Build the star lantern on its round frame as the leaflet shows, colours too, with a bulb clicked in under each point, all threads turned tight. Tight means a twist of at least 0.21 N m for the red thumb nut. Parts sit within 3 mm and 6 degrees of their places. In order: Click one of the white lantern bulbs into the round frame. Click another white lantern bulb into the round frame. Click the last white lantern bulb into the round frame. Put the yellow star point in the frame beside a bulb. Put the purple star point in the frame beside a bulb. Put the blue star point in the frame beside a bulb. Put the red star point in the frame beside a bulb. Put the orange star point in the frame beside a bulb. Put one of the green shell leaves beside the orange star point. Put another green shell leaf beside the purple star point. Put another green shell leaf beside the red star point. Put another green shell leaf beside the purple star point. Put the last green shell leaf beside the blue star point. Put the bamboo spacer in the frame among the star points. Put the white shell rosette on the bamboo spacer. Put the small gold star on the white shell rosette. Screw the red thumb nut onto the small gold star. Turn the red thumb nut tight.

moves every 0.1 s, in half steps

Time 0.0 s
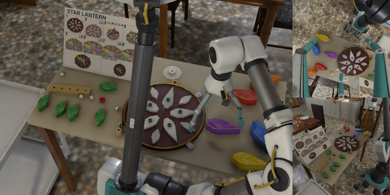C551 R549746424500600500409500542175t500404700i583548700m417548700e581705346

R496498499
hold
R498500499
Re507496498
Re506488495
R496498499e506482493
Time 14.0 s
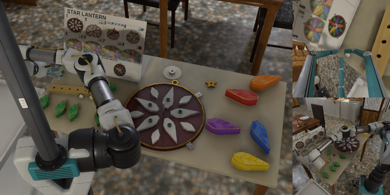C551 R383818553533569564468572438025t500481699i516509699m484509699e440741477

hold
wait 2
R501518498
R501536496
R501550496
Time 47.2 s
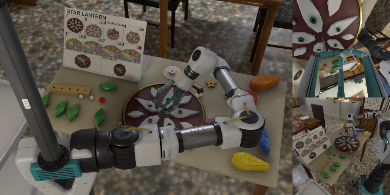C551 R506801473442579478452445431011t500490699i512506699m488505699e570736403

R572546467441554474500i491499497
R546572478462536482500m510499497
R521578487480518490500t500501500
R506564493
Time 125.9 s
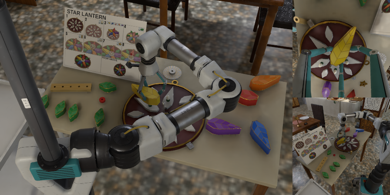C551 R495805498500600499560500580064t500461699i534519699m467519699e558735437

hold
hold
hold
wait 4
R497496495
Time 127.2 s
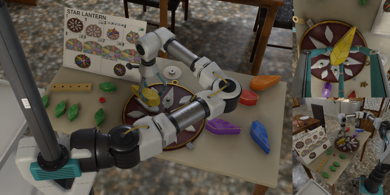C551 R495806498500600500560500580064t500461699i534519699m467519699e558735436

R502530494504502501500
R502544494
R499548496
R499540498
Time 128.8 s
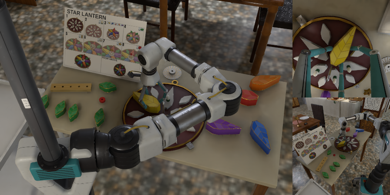C551 R495818498500600501561499579067t500460700i534520699m467520699e559738435

Ri502501500m498501500
R499494498
R498468499
R504438501m499500500
R528420511
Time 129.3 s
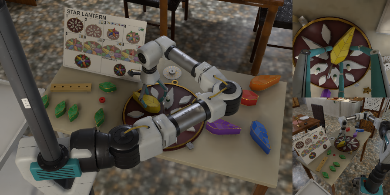C551 R496814498500600501561499579070t500458700i536521699m465521699e559737435

R560424522
R597454538
R625484548
R638506554
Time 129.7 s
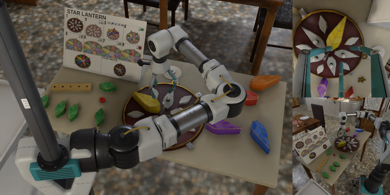C551 R509805503499600501561499579070t500458700i536521699m464521699e562735430

R635514551
R607510540
R575506527e505496491
R542502515
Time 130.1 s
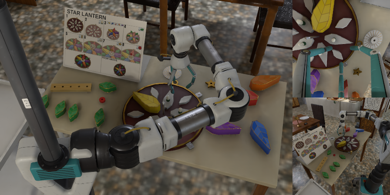C551 R528808511499600501561500579070t500458700i536521699m464521699e563736427

hold
hold
hold
hold
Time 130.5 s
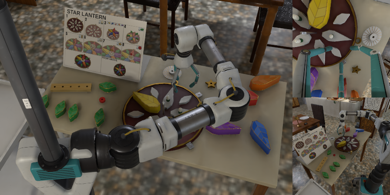C551 R531808512500600501561499579070t500458700i536521699m464521699e563735427

B499497500
B497489500
B493477501
B490465501
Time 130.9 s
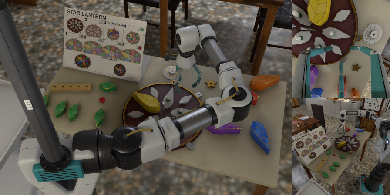C551 R534807511500600501561499579070t500458700i536521699m464521699e567735426

B487455501
B485447501
B483442502
B482440502
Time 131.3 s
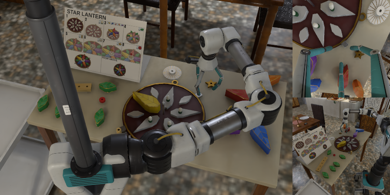C551 R556808507500600501561499580070t500458700i536521699m464521699e589735422

B482442501
B483445501
B485451501
B488458501
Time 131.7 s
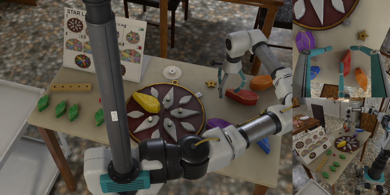C551 R582808502499600501560499580070t500458700i536521699m464521699e612735418

B491468501
B494479501
hold
hold
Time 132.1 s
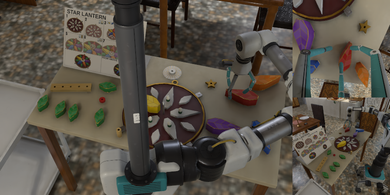C551 R589808500499600501560499580070t500458700i536521699m464521699e622735417

hold
hold
hold
hold
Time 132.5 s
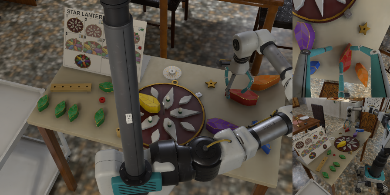C551 R587807500500600501560499580070t500458700i536521699m464521699e621735417

hold
hold
hold
hold
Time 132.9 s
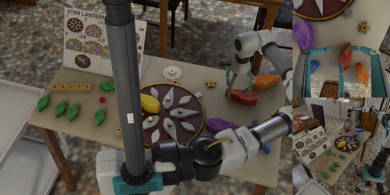C551 R589808500500600501560499580070t500458700i536521699m464521699e622735416

R487488479500494500500t500498500i501501500m498501500
R477484460500488500500
R457490427500478500500i501501500
R441504403500470500500
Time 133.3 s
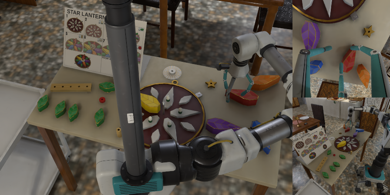C551 R585807493500600501554499584073t500457700i537521699m463522699e623735413

R432516386498466499500
R429520381498464499500
R432520386498466499500
R437520396498468499500
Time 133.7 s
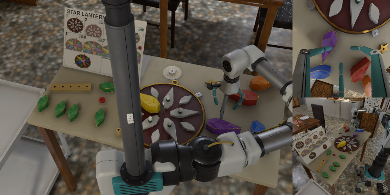C551 R575810477500600501538499592073t500456700i537521699m463522699e626735404

R451514420498476501500
R465510443498482501500
R480504469
hold
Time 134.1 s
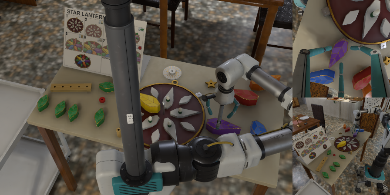C551 R568812466500600501527499596073t500456700i537521699m463522699e627736400

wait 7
R499498498
hold
hold
R499516498
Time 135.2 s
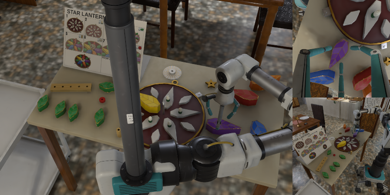C551 R568812466500600500526500596073t500456700i537521699m463522699e628736400

R501532498
R501542498
R499536498
R499522498
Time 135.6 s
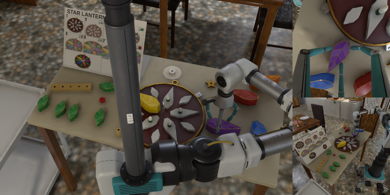C551 R568819465500600500526500596073t500456700i537521699m463522699e627737400

R497510497
hold
Rt500503500i498499500m502499500
Rt500505500i496497500m504497500
